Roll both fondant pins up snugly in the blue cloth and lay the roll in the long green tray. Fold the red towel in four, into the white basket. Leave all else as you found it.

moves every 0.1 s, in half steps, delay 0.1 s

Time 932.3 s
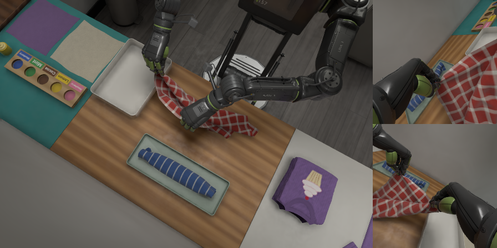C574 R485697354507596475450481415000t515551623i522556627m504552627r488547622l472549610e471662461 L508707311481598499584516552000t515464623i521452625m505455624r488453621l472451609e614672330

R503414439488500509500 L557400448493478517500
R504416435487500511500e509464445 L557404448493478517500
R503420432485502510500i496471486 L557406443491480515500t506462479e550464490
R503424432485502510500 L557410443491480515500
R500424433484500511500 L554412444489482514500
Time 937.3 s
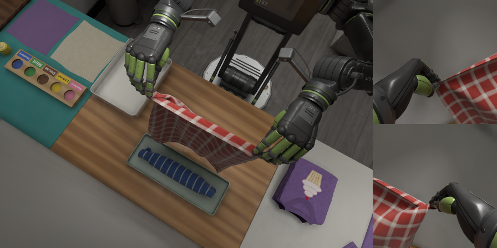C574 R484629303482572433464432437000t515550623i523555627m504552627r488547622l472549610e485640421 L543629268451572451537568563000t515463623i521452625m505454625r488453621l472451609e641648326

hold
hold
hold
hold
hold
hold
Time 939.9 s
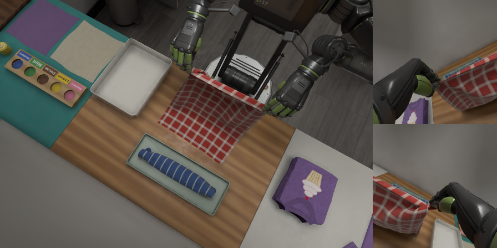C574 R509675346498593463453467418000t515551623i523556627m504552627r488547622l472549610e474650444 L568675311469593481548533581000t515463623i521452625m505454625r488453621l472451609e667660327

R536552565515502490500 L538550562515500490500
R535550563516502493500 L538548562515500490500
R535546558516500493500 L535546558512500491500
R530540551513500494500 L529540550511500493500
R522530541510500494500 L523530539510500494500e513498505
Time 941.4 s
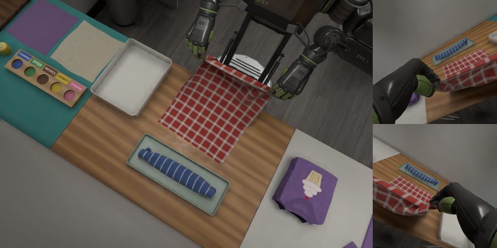C574 R522693368508598479450486415000t515551623i523556627m504552627r488547622l472549610e472654450 L581693333478598496550514585000t515463623i521452625m505454625r488453621l472451609e675664330

hold
R499506502502496501500 L499506497501502498500
R500514500502492501500 L494514490502504497500
R499528497504488500500 L489528479502504497500
R496538495506484501500 L482538471503506495500
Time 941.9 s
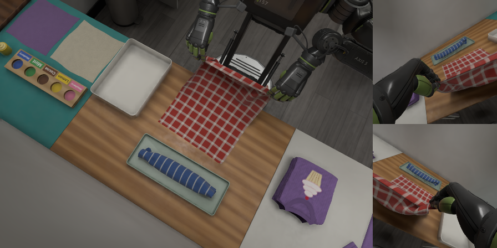C574 R522696367509598482455487412000t515551623i523556627m504552627r488547622l472549610e472656451 L579696331480598498552512585000t515463623i521452625m505454625r488453621l472451609e674666329

R489546487508480502500 L477546463504508493500
R481550477510480503500 L470550457504506493500
R472552465510480506500 L464550451503504495500
R462548454511480509500 L458548445505502496500
R456548448510480511500 L456548441505500496500
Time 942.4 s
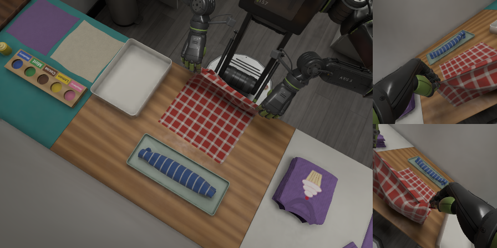C574 R517709361508599491470494405000t515551623i523556627m504552627r488547622l472549610e471661450 L572708320485599503557506582000t515463623i521452625m505454625r488453621l472451609e670671328

R455548446510482511500 L456548441505500496500e455514490
R456548448508484510500 L458546445505500496500
R457548451507484509500 L462546447505500496500
R461550456506484506500 L466550452506500497500
R463548460505486503500 L468550456506498497500
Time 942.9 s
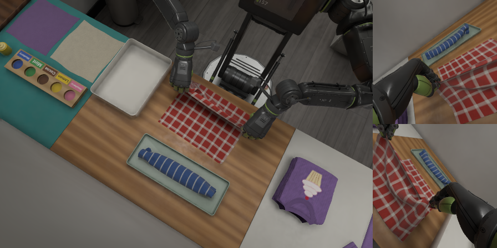C574 R505722347501600500486500401000t515552623i523556627m504552627r488547622l472549610e473664440 L560722306489599509557499582000t515463623i521452625m505454625r488453621l472451609e658676325

R466550464503486502500e508514470 L472552458506498494500
R468550465503488502500 L475550460506500494500
R469548466503488502500 L476550462505500496500
R472546469503490502500 L477548463505500496500
R474542473502494501500 L481542465505500496500
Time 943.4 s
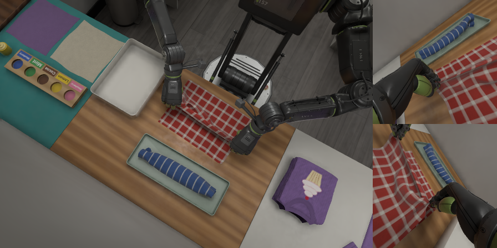C574 R497736336500600504499504400000t515552623i523556627m504552627r488547622l472549610e476670430 L551737294494599516557490582000t515463623i521452625m505454625r488453621l472451609e643683325

R477536477502496501500 L485536470505498496500
R479532481 L486532476505498496500
R481528482502498501500 L488530477505500496500
R484526484503500502500 L490528478504500498500
R485522486 L492524482504500498500
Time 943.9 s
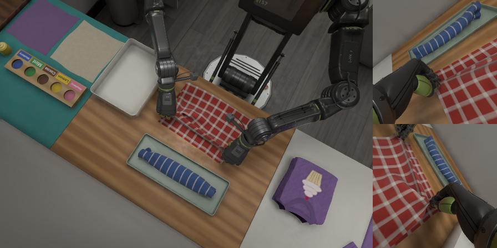C574 R492745330501600506501506400000t515552623i523556627m504552627r488547622l472549610e478674425 L547746288497598521556485581000t515463623i521452625m505454625r488453621l472451609e635686326

R489516491502500501500 L496516486
R491510495 L499508490
L503504495498498499500
R496500502 L504500498
hold
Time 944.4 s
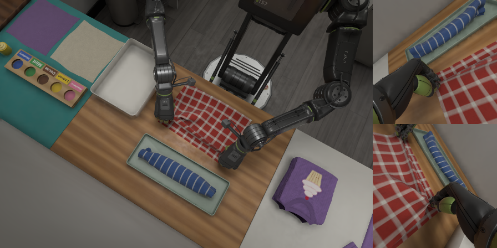C574 R490748328501600507501507400000t515552623i523556627m504552627r488547622l472549610e480677421 L545749286498598522556483581000t515463623i521452625m505454625r488453621l472451609e629688328

L505496499500500500500
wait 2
Rt507537476i496473487 Lt505464481i496524487r500499500
Rt504521488i497484492m501494495r499509502l498508502 Lt503476489i498511494m500499497r499491502l497492502
Rt501488501i499508499m500516500r499521502l497521502 Lt500504500i500485501m499483501r499479502l497476503
Rt501464502i499521499m500527500r500535500l499532501 Lt500526502i500467501m499466501r498465500l500468501
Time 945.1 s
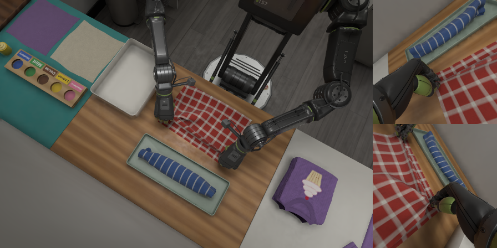C574 R490748327500600507501507400000t515553622i522558627m504556627r487555623l470557611e480677421 L545749286498598522556483581000t515460622i520448626m504449624r487445623l469442611e629688328

Rt501458503i499522499m500529498r500530498l501527499 L505498499t500533502i502467499m500469501r500472499l502474499
Rt500461500i499523498m501521497r501516498 Li501475499m500481500r501484498
Rt500482499i499512499m501509498r501507499l503508498 Lt500511500i500491499m500490499r502493499l502492498
Rt499494500i499505500m500502500 Lt500502500
Rt499500500l501503499
